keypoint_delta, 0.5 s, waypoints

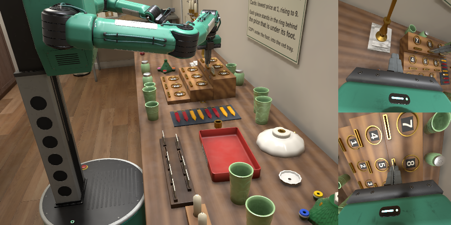R 160 418 1344, -2 99 15, 99 0 13, 1. L 40 368 1605, 69 70 -16, 5 -27 -96, 0. Base. Camera 1313, -3 46 89, 100 6 0

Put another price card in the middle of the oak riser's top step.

R498508523509502465500502464 L500500500501500496501502505 B500500500
